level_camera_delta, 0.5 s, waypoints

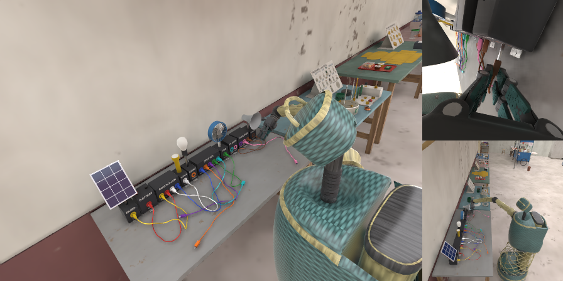R 233 930 1475, -64 50 -58, 37 87 33, 12. Base. Camera 976, -7 52 85, 99 14 0

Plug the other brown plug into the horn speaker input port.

R492502512500501500489
